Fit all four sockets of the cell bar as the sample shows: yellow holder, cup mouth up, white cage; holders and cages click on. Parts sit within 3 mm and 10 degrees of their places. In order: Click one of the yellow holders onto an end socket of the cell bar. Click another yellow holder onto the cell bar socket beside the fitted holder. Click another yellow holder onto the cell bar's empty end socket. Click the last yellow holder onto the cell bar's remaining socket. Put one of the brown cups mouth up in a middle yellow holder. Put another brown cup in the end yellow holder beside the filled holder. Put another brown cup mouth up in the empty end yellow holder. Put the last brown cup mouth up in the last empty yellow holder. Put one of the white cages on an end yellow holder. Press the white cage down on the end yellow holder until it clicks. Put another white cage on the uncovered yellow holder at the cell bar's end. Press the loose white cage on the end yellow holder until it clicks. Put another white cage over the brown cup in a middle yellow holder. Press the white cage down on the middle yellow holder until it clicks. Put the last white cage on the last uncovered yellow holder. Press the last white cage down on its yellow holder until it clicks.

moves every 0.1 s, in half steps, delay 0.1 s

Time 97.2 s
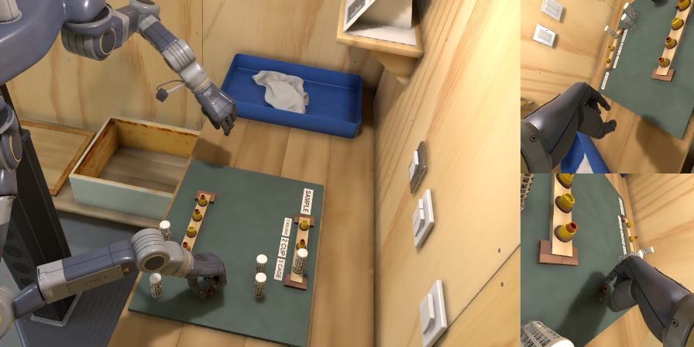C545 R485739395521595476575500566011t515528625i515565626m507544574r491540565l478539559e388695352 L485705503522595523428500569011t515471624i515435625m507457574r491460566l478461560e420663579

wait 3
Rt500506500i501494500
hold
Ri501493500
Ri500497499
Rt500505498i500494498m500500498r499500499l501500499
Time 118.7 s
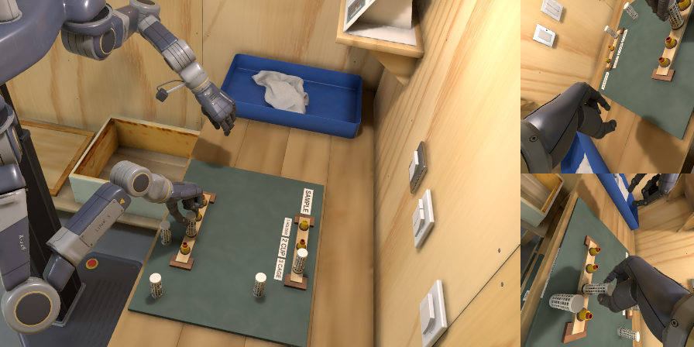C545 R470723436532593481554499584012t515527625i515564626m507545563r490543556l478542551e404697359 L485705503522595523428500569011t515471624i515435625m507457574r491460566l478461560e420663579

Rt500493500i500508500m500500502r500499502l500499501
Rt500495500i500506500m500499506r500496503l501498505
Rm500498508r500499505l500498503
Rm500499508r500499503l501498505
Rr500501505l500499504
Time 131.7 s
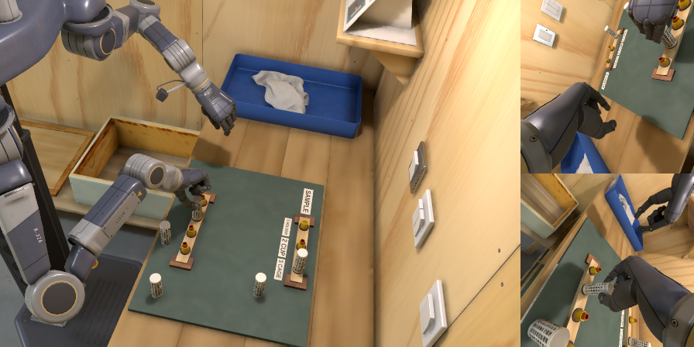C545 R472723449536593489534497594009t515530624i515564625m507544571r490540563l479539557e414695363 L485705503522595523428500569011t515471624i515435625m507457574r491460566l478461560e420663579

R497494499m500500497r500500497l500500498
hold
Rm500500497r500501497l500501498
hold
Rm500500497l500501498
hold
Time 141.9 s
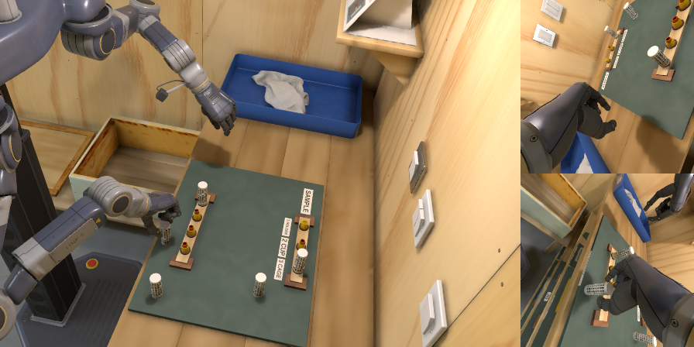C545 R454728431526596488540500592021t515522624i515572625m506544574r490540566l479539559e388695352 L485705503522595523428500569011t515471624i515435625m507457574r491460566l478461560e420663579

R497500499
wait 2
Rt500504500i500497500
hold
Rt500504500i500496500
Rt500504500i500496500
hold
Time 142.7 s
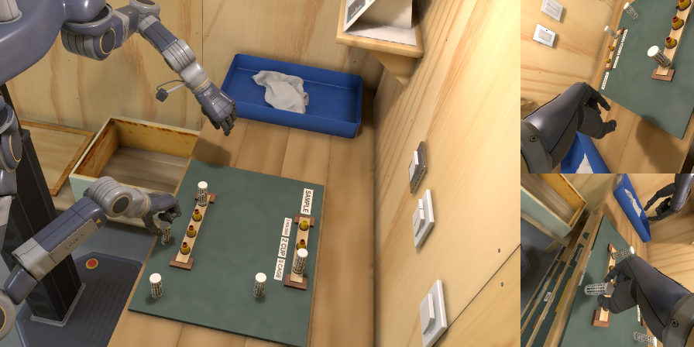C545 R454728431526596488540500592015t515526624i515569625m506544574r490540566l479539559e387695352 L485705503522595523428500569011t515471624i515435625m507457574r491460566l478461560e420663579

Rt500504500i500496500
Rt500504500i500496500
hold
Rt500502499i500498499
Rt501507498i501493498m500500498r500501498l500501498
Rt501512496i501488496m500500497r500500497l500500497
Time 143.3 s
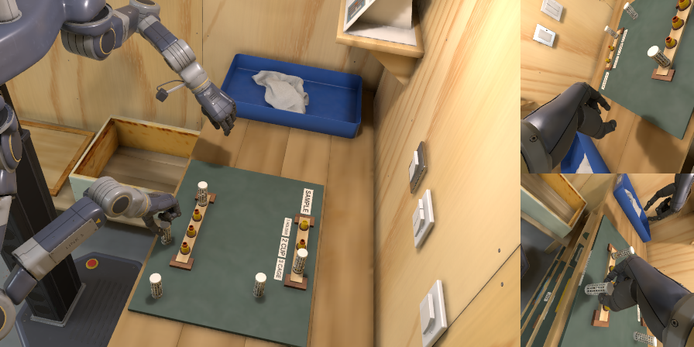C545 R454728431526596488540500592010t515529624i515566625m506544574r490540566l479539559e387695352 L485705503522595523428500569011t515471624i515435625m507457574r491460566l478461560e420663579

Rt501513496i502487496m500500497l501500497
R497496499m500500497r500500497l501500497
R497482499m500500497r500500497
R499466498m500500497l500500498
R506450494502504499500m500500497r500500497l500500498
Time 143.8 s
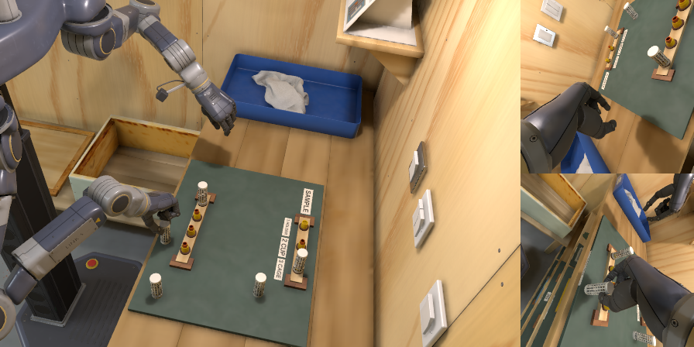C545 R454726431526596488540500592009t515531624i516565625m506544570r490540562l479539555e388694352 L485705503522595523428500569011t515471624i515435625m507457574r491460566l478461560e420663579

R516440491502510499500
R524452485500512500500m500500497r500501497l500501498
R529472482500512500500
R527486483500512500500m500500497
R521494484499508498500m500500497r499501499l500501499
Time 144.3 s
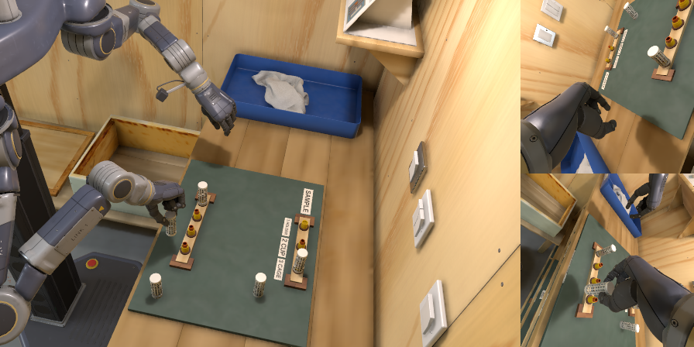C545 R459714428526596487547499588009t515531624i516565625m506544566r490541558l479540552e395693351 L485705503522595523428500569011t515471624i515435625m507457574r491460566l478461560e420663579

R524500482499506498500
R530502479500506500500
R523506483500504500500m500501499r500501499l500501499
R515510490
hold
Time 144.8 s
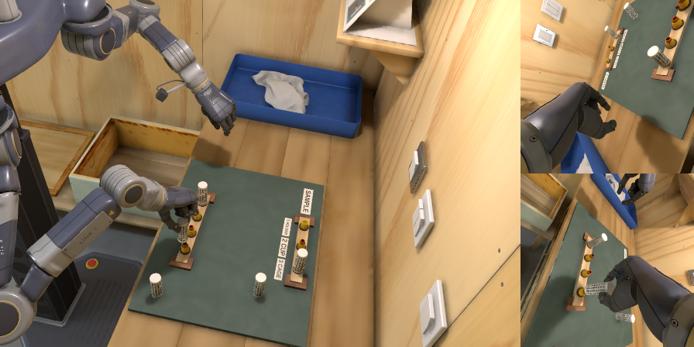C545 R467714423525596485553500585009t515531624i516565625m506544563r490542557l478541551e397692351 L485705503522595523428500569011t515471624i515435625m507457574r491460566l478461560e420663579

hold
hold
hold
hold
R496506497
R494514494
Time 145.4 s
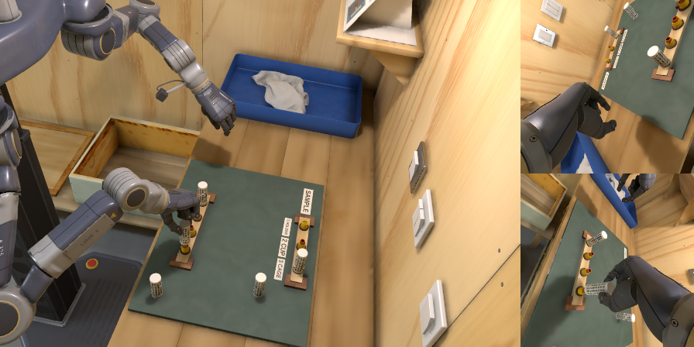C545 R467715423525596485553500585009t515531624i516565625m506545562r490542556l478542551e397692351 L485705503522595523428500569011t515471624i515435625m507457574r491460566l478461560e420663579

R495518496501500497500
R496518500
R497518499
R499518498
R497518499
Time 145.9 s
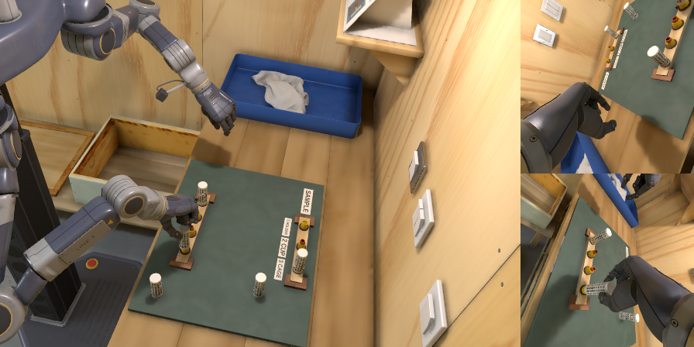C545 R467720422526595485553499585009t515531624i516565625m506545562r490542556l478542551e392694352 L485705503522595523428500569011t515471624i515435625m507457574r491460566l478461560e420663579

R498514501501500497500
R497508499
hold
hold
hold
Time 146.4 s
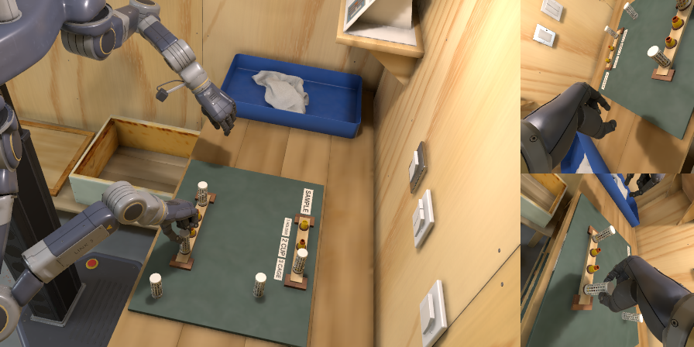C545 R467723422527595486553498585009t515531624i516565625m506545562r490542556l478542551e390695353 L485705503522595523428500569011t515471624i515435625m507457574r491460566l478461560e420663579

hold
Rt501506499i501494499
Rt501500500i500499500
Rt500498500i500501500
Rt500497500i500503500
Rt500497500i500504500
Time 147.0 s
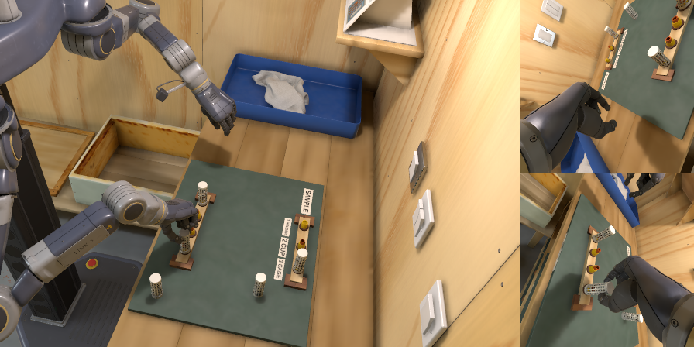C545 R467723422527595486553498585012t515529624i516566625m506545562r490542556l478542551e390695353 L485705503522595523428500569011t515471624i515435625m507457574r491460566l478461560e420663579

Rt500495500i500505500m500499503r500499502l500499501
Rt500495500m500499506r500497503l501497503
Rt500496500m500500507r500499506l500499504
Rt500497500m500500506l500499503
Ri499501500m500500506r500500503l500501504
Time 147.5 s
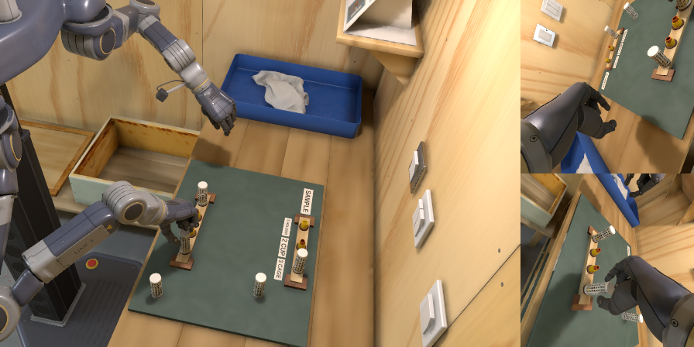C545 R467723422527595486553498585020t515523624i516571625m506544569r490540561l478540554e390695353 L485705503522595523428500569011t515471624i515435625m507457574r491460566l478461560e420663579

R498504501r500500502l501499504
R498512501r500500502l501499504
R497518499m500500501r500500502
R496518497m500500501r500500502
R495518496r500500502
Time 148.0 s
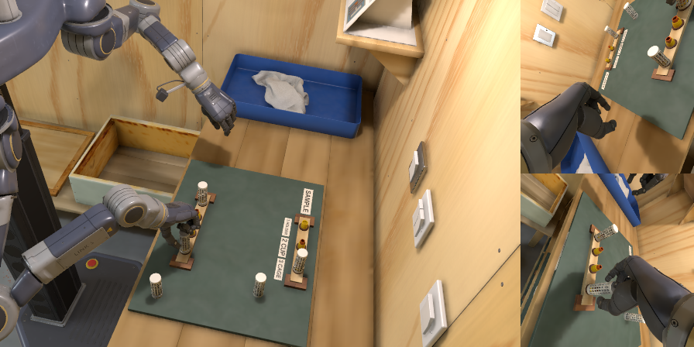C545 R467726422527595486553498585021t515522624i515572625m506544573r490540564l479539559e389696353 L485705503522595523428500569011t515471624i515435625m507457574r491460566l478461560e420663579

R496524493
R494532489
R494540485m499499504
R495544482
Rm499498506
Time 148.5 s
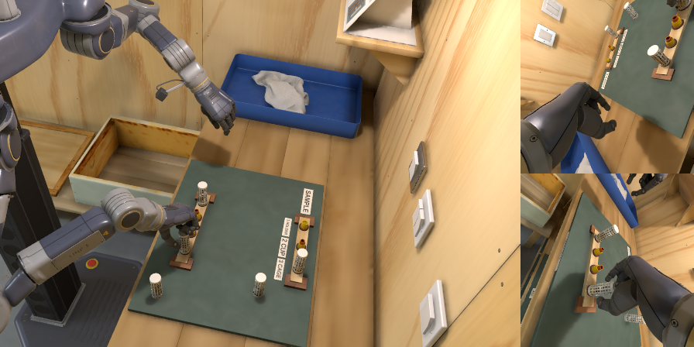C545 R467727422530595488552494585022t515522624i515572625m506545570r490540566l479539559e385696353 L485705504523595523428500569011t515471624i515435625m507457574r491460566l478461560e420663579

R495534487m499498507
R497522490
R499512494m500497507
R500500496m500498507
R500490500
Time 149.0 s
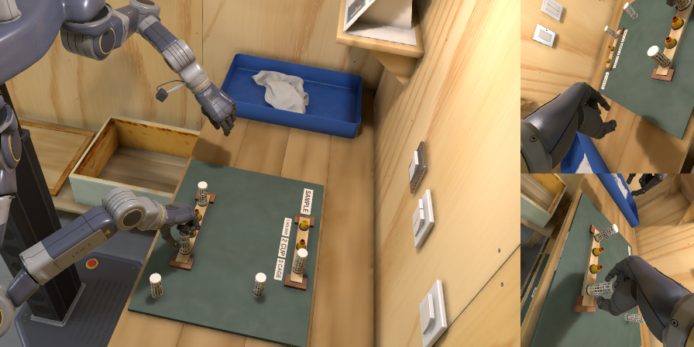C545 R467726422528595487553497585021t515522624i515572625m506543574r490540566l479539559e387697353 L485705503522595523428500569011t515471624i515435625m507457574r491460566l478461560e421663579

R499482503
R497480504m500501501
Rm500501497
R498496501
Rm500501497
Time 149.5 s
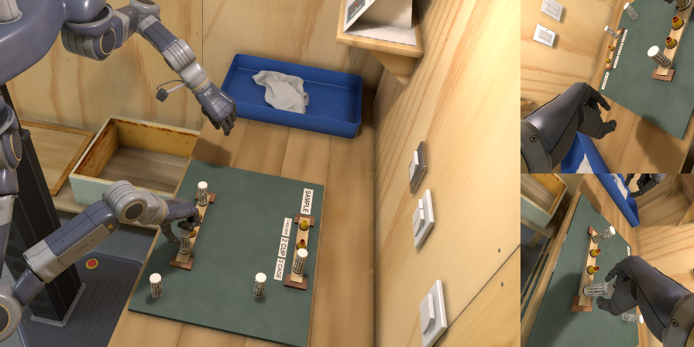C545 R467723423527595486553498585021t515522624i515573625m506543576r490540566l479539559e390696353 L485705503522595523428500569011t515471624i515435625m507457574r491460566l478461560e420663579

hold
hold
hold
R497482499
R496464497500502500500
R492456486500504500500
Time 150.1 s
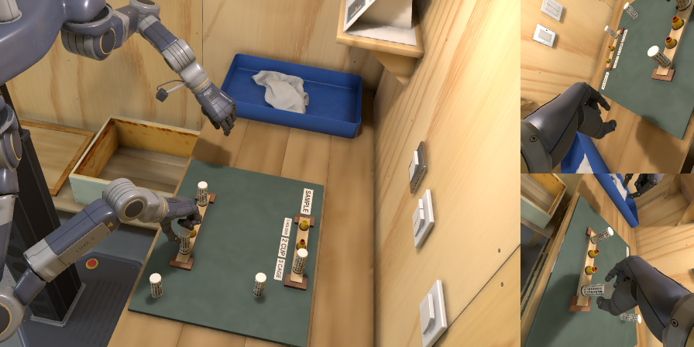C545 R467720422527595485553498585021t515521624i515572625m506543574r490540566l479539559e391695353 L485705503522595523428500569011t515471624i515435625m507457574r491460566l478461560e420663579

R485454472500508500500
R477468453499518503500
R474488444499524503500
R476500452500520500500
R482504462498516501500
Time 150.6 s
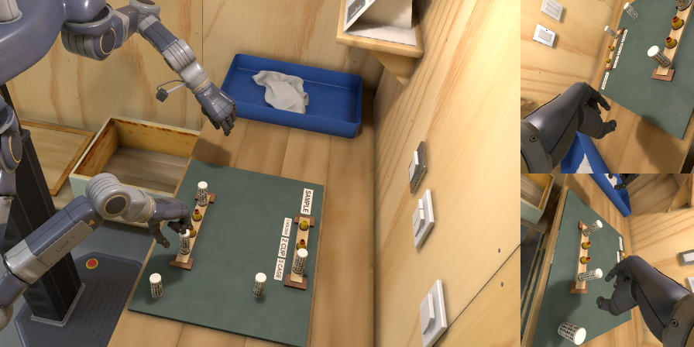C545 R462712412524595482565499576021t515521624i515572625m506543574r490540566l479539559e386693350 L485705503522595523428500569011t515471624i515435625m507457574r491460566l478461560e420663579

R486506474499512503500
R490506478501510502500
R486508469500514500500
R478512455498518501500
R474516448498518501500
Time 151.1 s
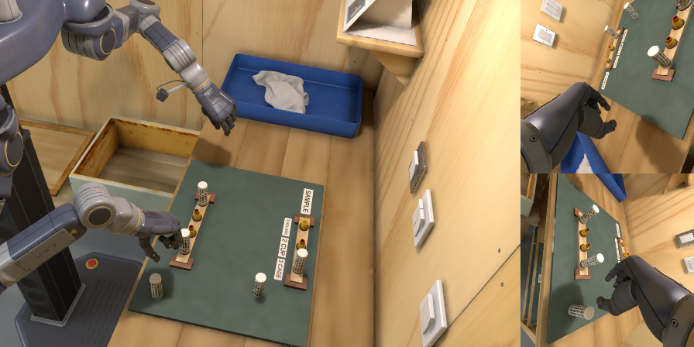C545 R459715403520596479574499567021t515521624i515572625m506543574r490540566l479539559e375694351 L486705503522595523428500569011t515471624i515435625m507457574r491460566l478461560e420663579

R475518450498514501500
R482516467
R490514482500502500500
R495508491
hold
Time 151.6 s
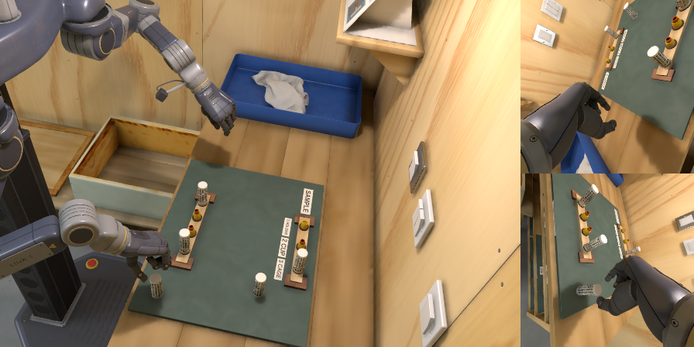C545 R454719393518596476580500560021t515521624i515572625m506543574r490540566l479539559e361692353 L485705503522595523428500569011t515471624i515435625m507457574r491460566l478461560e420663579

R498500501
hold
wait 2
R498512501
R499526503
R498530501e492488493
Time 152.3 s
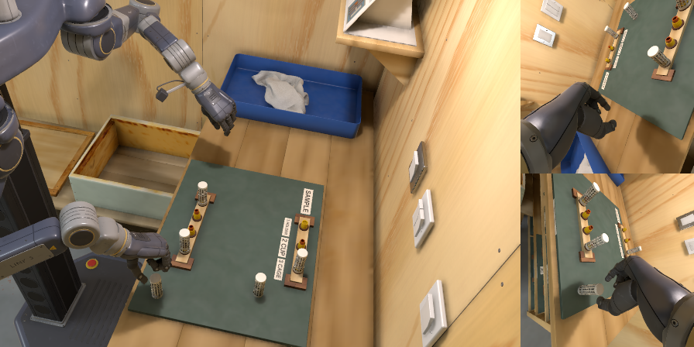C545 R454721393517596476580500560021t515521624i515572625m506543574r490540566l479539559e360692354 L485705503522595523428500569011t515471624i515435625m507457574r491460566l478461560e420663579

R498528501e496476480
R497524499e498478480
R497516499e500484487
hold
R498502501
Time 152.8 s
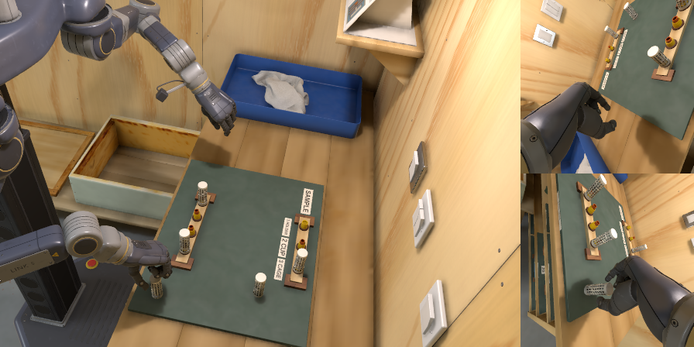C545 R454727393518596476580500560021t515521624i515572625m506543574r490540566l479539559e359688350 L485705503522595523428500569011t515471624i515435625m507457574r491460566l478461560e420663579

R498500501
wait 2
Rt500503500i500497500
Rt500504500i500496500
Ri500496500
Rt500503500i500496500
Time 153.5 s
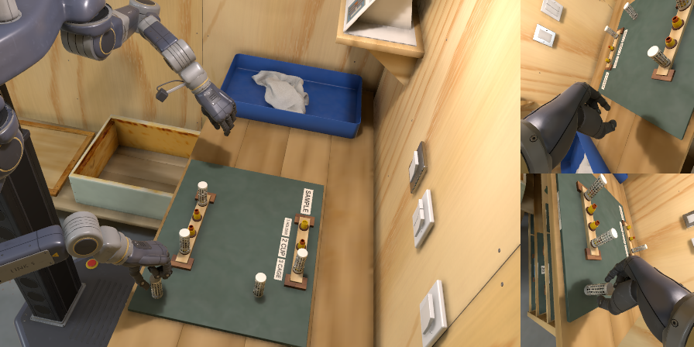C545 R454728393518596476580500560017t515524624i515570625m506543574r490540566l479539559e359688350 L485705503522595523428500569011t515471624i515435625m507457574r491460566l478461560e420663579

Rt500503500i500496500
Ri500496500
Rt500503500i500496500
Rt500503500i500496500
Rt499500500i500498500
Rt500503500i501496499m500500499r500500499
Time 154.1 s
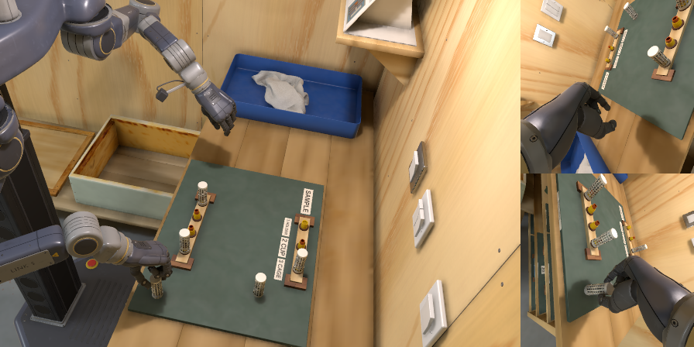C545 R454728393518596476580500560012t515528624i515565626m506543574r490540566l479539559e359688350 L485705503522595523428500569011t515471624i515435625m507457574r491460566l478461560e420663579

Rt500508498i501491497m500500497r500500497l500500498
Rt501512497i501488496l501500497
R498496501t501512497m500500497r500500497
R498480501t502513497i502488497m500500497r500500497l501501497
R498462501m500500497r500500497
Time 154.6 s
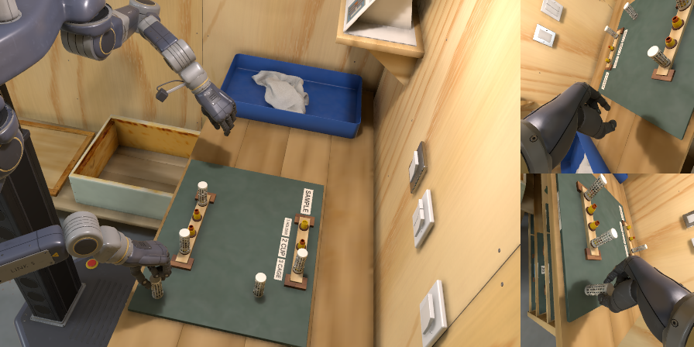C545 R454727393518596476580500560010t515528624i515563625m506544571r490540563l479539557e359688350 L485705503522595523428500569011t515471624i515435625m507457574r491460566l478461560e420663579

R499440503500498500500t501511497i501491497m500500497r500500497l500500498
R501422511501496502500t500506499i500495499m500500497r500500497l500500498
R507418526500494500500m500500497l500500498
R515422544500494500500t500507498i501493498m500500497r500501498l500501498
R523436563500492500500t501509498i502491498
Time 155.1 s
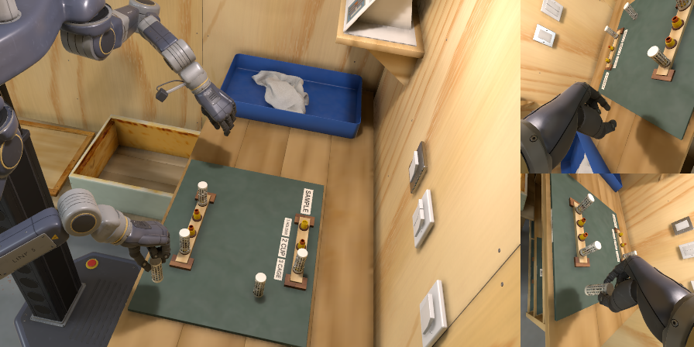C545 R455710396518596477578500563010t515529624i515564625m506544567r490540559l479540553e369685345 L485705503522595524428500569011t515471624i515435625m507457574r491460566l478461560e420663579

R526452577500492500500t501509497i501490497m500501498r500501499l500501499e634478491
R530468584500492500500t501510497i501490497m500501498r500501499l500501499e635476506
R531478590500490500500t501506499i501495499e633480524
R532490592500490500500i501495499m500501500r499502499e620486537
R530500589501490497500m500500501r499501500e601492548
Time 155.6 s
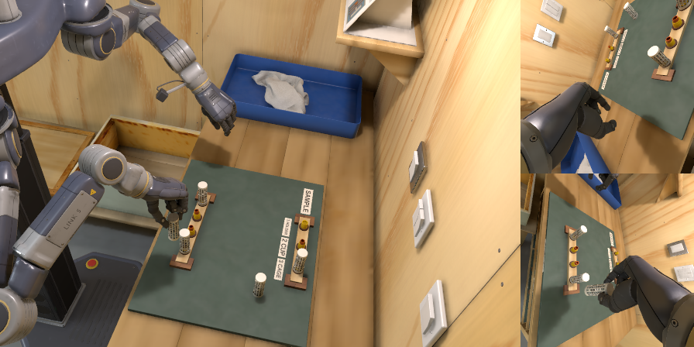C545 R463698417519596479573501569010t515529624i515563625m506545563r490541557l478541552e405679345 L485705503522595524428500569011t515471624i515435625m507457574r491460566l478461560e420663579

R523524576501492497500l500500501e568506545
R519546560500492500500t501507498i501493498
R510560535500494500500t501509497i501491497
R503564514502496499500t501510497i501490497m500500499r500501499l500500499
R497552504t501511497i501489497
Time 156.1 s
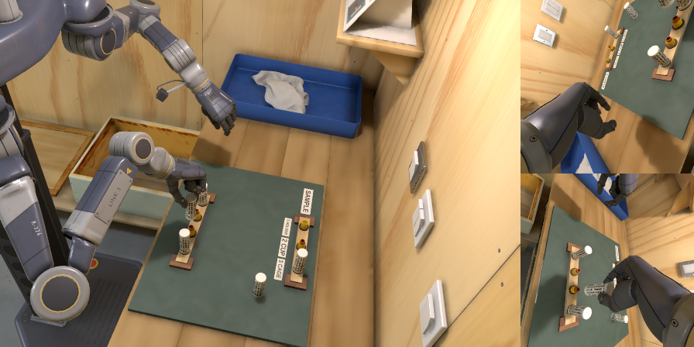C545 R470707436521596480568501574010t516529624i516564625m506545564r490542557l478541552e422681355 L485705503522595523428500569011t515471624i515435625m507457574r491460566l478461560e420663579

R497532499t501510497i501490497
R497516499t500508498i501492498
Rt501505499i501495499
Rm500500501r500500501l501500501
Rr500499501
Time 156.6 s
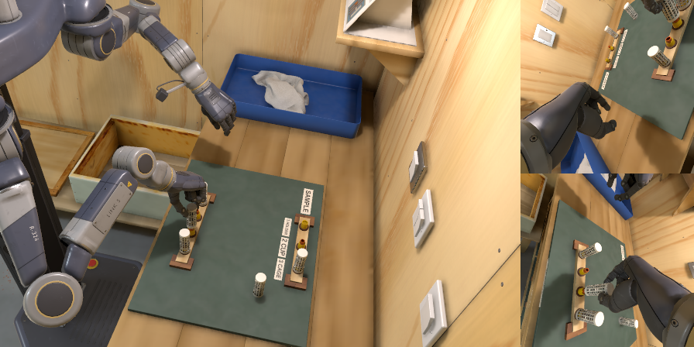C545 R470715437521596481567500574010t515529624i515564625m506545563r490543556l478541551e417686356 L485705503522595523428500569011t515471624i515435625m507457574r491460566l478461560e420663579

Rt500505499m500500502
hold
hold
R496506497t500507498i500493498
R495512496501500497500
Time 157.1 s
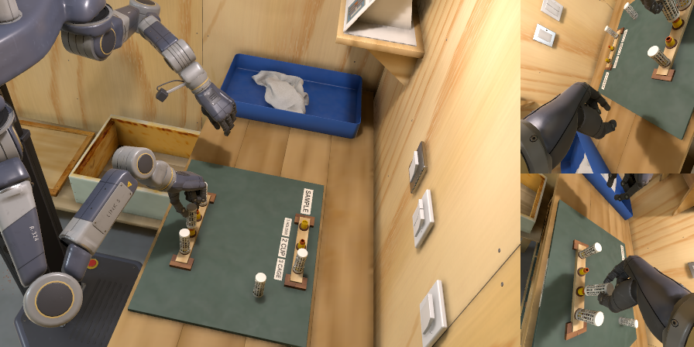C545 R470715437521596481567500574011t516528624i515564626m506545565r490542557l478541552e417686356 L485705503522595523428500569011t515471624i515435625m507457574r491460566l478461560e420663579

R497516495
R496518497
R497518499
R498518501
R497516499
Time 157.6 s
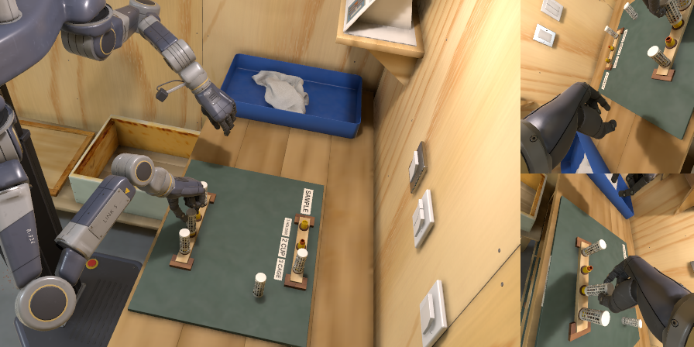C545 R470720436522596481567499574010t515529624i515564625m507545565r490542557l478541552e414688355 L485705503522595523428500569011t515471624i515435625m507457574r491460566l478461560e420663579

R497514499e494498494
R497508499e497496495
hold
hold
hold
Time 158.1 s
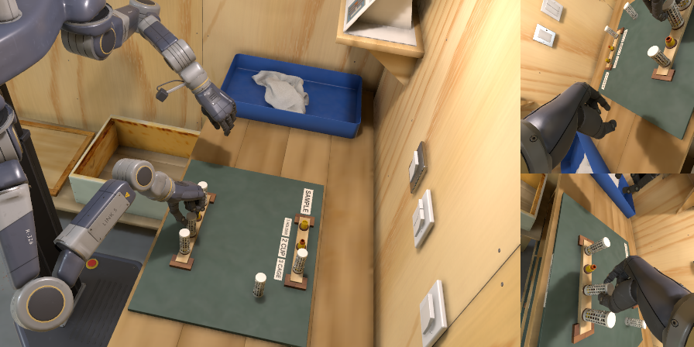C545 R470723436522596481567499574010t515529624i515564625m507545565r490542557l478541552e412689355 L485705503522595523428500569011t515471624i515435625m507457574r491460566l478461560e420663579

hold
Rt500503499i500497499
Rt501500500i500499500
Rt500499500i500501500
Rt500497500i500503500
Rt500496500i500504500
Rt500494500i500507500m500500502r500500502l500500502
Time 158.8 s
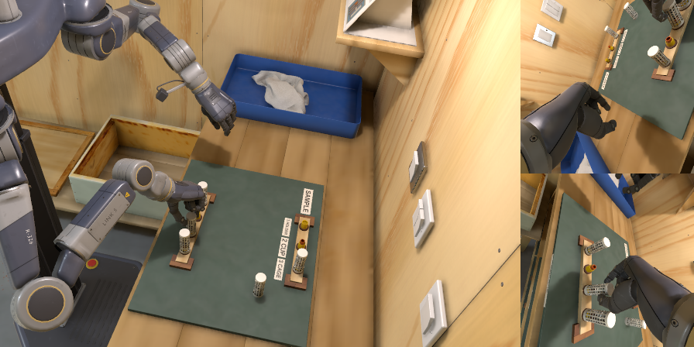C545 R470723436522596481567499574014t515526624i515566625m507545565r490542557l478541552e412689355 L485705503522595523428500569011t515471624i515435625m507457574r491460566l478461560e420663579

Rt500496500m500501503r500500503l500499504
Rm500499506r500499504
Rm500499506r500500504l500500503
Rr500500502l501498503
R497504499r500500502l501499503
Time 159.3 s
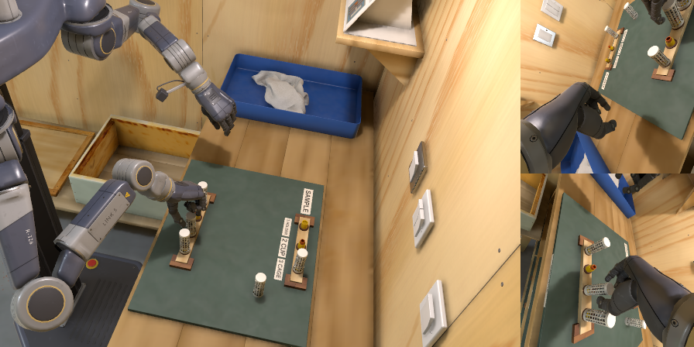C545 R470723436522596481567499574021t515522624i515572626m507544572r490542562l478541556e412689355 L485705503522595523428500569011t515471624i515435625m507457574r491460566l478461560e420663579

R496512497m500500502r500500502
R495518496
R495518496r500499501l500500501
R495518496r500499501
R493524495
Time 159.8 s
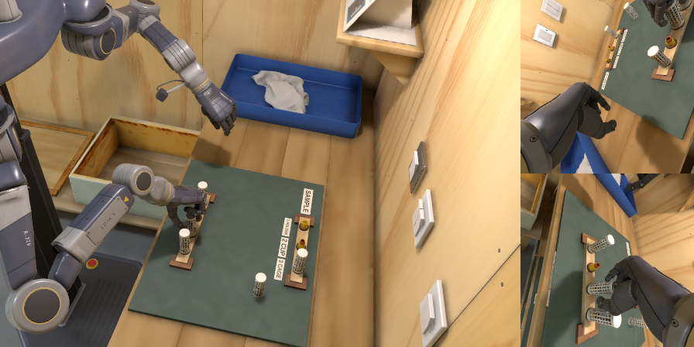C545 R469726435523596481567499574021t515522624i515572626m507544573r490541565l479539559e410690355 L485705503522595523428500569011t515471624i515435625m507457574r491460566l478461560e420663579

R493532490r500499501
R491538487499500503500m499500503
R490542485
hold
R490534490
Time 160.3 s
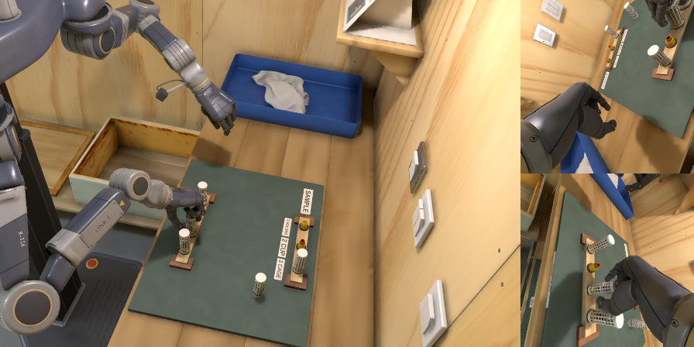C545 R470727435526595484566495575023t515522624i515573626m506546570r490540566l478539560e406691354 L485705504522595523428500569011t515471624i515435625m507457574r491460566l478461560e420663579

R493522492m499497505
R496510497
R497498499m500497505
R500488500m500497505
R502480504m500497505
